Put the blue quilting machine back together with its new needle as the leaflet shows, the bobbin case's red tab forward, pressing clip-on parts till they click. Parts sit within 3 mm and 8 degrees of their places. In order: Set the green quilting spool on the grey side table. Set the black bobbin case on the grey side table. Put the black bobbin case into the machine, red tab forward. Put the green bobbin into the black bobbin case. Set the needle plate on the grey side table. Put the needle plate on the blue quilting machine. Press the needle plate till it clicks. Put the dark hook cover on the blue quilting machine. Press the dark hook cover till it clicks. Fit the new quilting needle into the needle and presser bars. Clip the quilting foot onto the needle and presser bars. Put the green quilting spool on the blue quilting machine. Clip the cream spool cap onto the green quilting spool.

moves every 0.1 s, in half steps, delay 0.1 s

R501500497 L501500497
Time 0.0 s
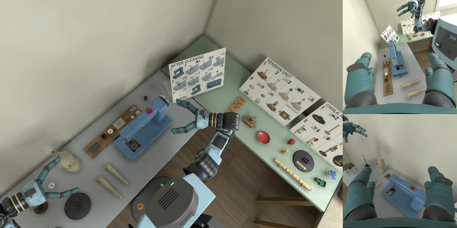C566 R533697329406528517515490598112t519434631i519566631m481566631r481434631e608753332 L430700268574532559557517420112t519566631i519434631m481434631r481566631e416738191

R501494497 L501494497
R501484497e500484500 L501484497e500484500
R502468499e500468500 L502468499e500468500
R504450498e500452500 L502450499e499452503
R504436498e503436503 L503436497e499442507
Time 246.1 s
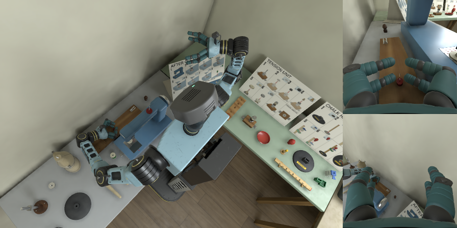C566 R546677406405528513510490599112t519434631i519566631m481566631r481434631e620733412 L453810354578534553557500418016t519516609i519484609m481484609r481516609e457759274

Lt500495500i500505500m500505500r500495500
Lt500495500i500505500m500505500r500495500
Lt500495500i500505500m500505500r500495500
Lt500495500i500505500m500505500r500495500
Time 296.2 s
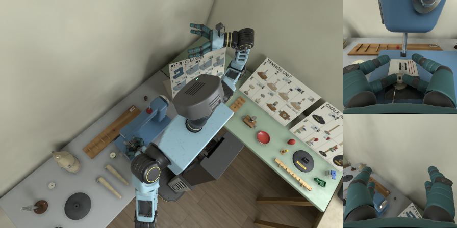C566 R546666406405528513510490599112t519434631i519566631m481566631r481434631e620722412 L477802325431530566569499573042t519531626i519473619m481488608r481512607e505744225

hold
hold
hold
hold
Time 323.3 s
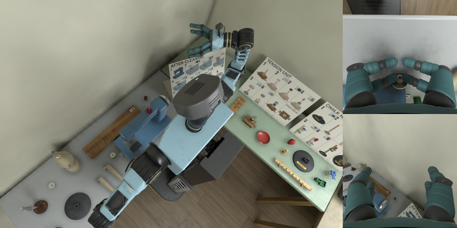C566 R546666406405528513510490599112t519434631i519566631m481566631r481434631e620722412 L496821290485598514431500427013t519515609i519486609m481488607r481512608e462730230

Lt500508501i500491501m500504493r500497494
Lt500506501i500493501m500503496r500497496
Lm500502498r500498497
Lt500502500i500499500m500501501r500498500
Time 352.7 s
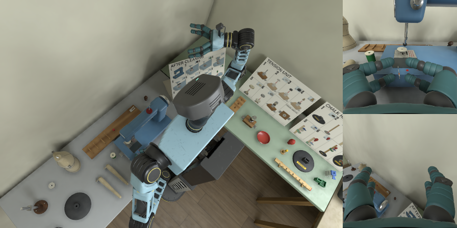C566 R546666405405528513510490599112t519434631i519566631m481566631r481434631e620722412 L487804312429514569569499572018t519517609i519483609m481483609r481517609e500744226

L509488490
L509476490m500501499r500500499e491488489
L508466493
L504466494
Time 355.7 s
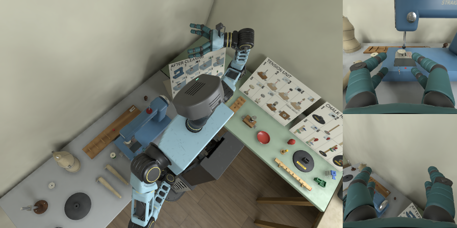C566 R546666405405528513510490599112t519434631i519566631m481566631r481434631e620722412 L493798307428513569569500572047t519530631i519467631m481467631r481532631e500740222

Lt500489500i500512500m500512500r500488500
Lt500495500i500511500m500511500r500493500
Lt500496500i500505500m500506500r500495500
Lt500498499i500503499m500503499r500497499
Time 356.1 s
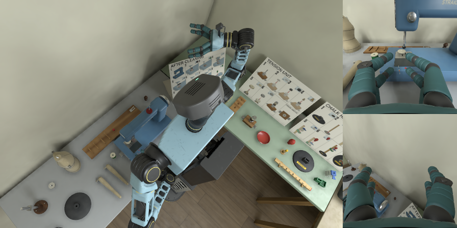C566 R546666406405528513510490599112t519434631i519566631m481566631r481434631e620722412 L493798307428513568569500572022t519519631i519481631m481481631r481520631e499740222

Lt500490497i500512496m500512496r500486496
Lt500497499i500504499m500505499r500496499
Lt500493498i500512496m500512496r500489496
Lt500505502i500496502m500496502r500504502
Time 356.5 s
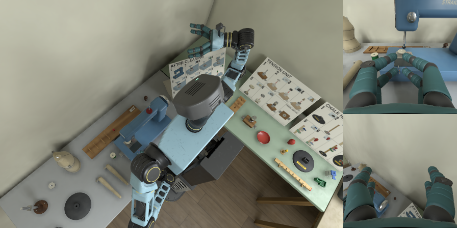C566 R546666406405528513510490599112t519434631i519566631m481566631r481434631e620722412 L493798307428513569569500572009t519513629i519487629m481488629r481513629e499740222

hold
hold
L499506498m500496501
L499512498
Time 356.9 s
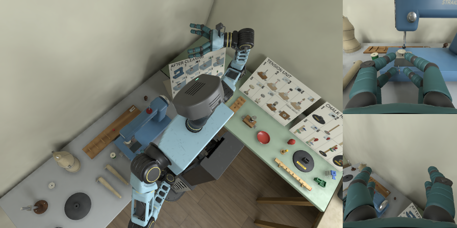C566 R546666406405528513510490599112t519434631i519566631m481566631r481434631e620722412 L493798307428513569569500572017t519517631i519484631m481484631r481516631e500740222

L499516498
L500518500
L500516500
L500516500
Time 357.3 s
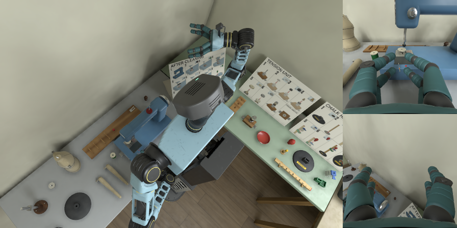C566 R546666405405528513510490599112t519434631i519566631m481566631r481434631e620722412 L493800307428513569569500572018t519517631i519484631m481483631r481516631e500741223

L499514498
L499512498
L499508498
hold
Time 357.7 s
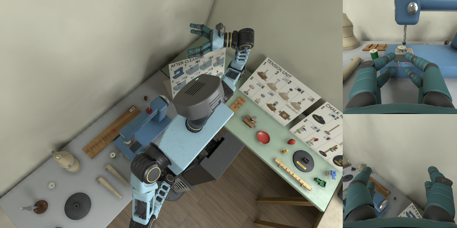C566 R546666406405528513510490599112t519434631i519566631m481566631r481434631e620722412 L493802307428513569569500572018t519517631i519484631m481483631r481516631e501742224

hold
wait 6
L496502502
L493502505501500497500
L491502506
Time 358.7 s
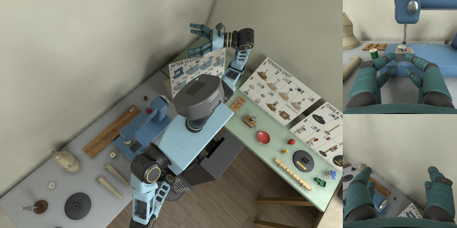C566 R546666406405528513510490599112t519434631i519566631m481566631r481434631e620722412 L493803307428513569569500572018t519517631i519484631m481483631r481516631e501742224

L491502506
L493500505
L495500504
L495500504
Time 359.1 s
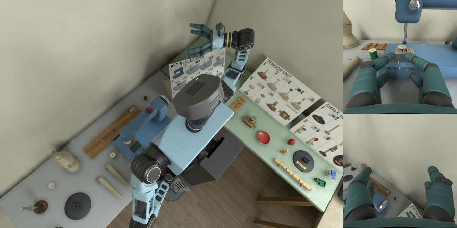C566 R546666406405528513510490599112t519434631i519566631m481566631r481434631e620722412 L492803308428514569569499572018t519517631i519483631m481483631r481516631e500743224

L495500504
hold
hold
Lr500501500
hold
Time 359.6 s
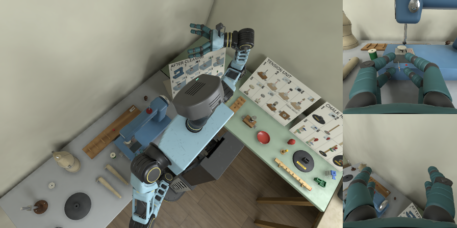C566 R546666405405528513510490599112t519434631i519566631m481566631r481434631e620722412 L491803309429514569569499572018t519517631i519483631m481483631r481517631e500743224

hold
hold
hold
Lr500501500
hold
Lm500499500
hold
L496500502
hold
hold
Lm500499501
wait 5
L497500499
hold
hold
Lm500498501
hold
hold
hold
Lm500497501
hold
hold
hold
Lt500494500i500505500m500499500r500495500
Lm500499500
Lt500494500i500505500m500501500
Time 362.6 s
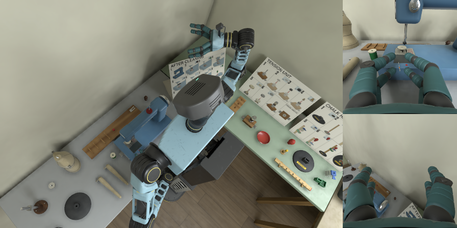C566 R546666405405528513510490599112t519434631i519566631m481566631r481434631e620722412 L491803309429514568569499572016t519516631i519484631m481484631r481517631e500743224

Lt500494500i500505500m500500501r500495500
Lt500494500i500505500m500499500r500495500
Lt500494500i500505500
Li500505500m500499500r500495500
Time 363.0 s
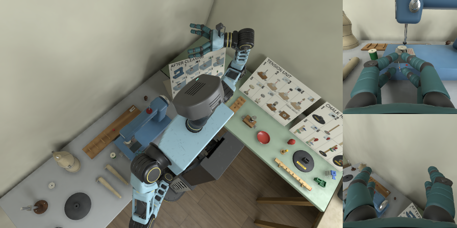C566 R546666405405528513510490599112t519434631i519566631m481566631r481434631e620722412 L491803309428514568569499572002t519508631i519490631m481484631r481511631e500743224

Li500504500r500495500
Lt500498499i500502499r500497500
Lt500495498i500506497m500505499r500497498
Lt500494498i500507497m500506499r500497498
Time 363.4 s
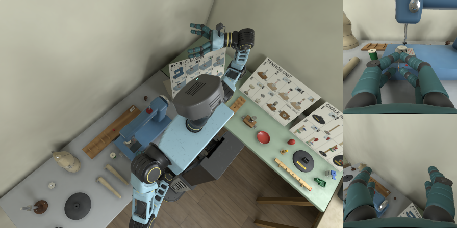C566 R546666405405528513510490599112t519434631i519566631m481566631r481434631e620722412 L491803309429514569569499572000t519506632i519492632m481484631r481506631e500743224

hold
Lt500496498
Lt500495498m500502499
Lm500502499
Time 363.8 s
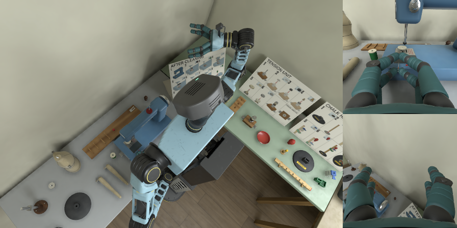C566 R546666405405528513510490599112t519434631i519566631m481566631r481434631e620722412 L491803309429514569569499572000t519504632i519492632m481488630r481504629e500743224

Lt500496498
hold
Li500506497
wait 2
Lt500497498
hold
L499498498
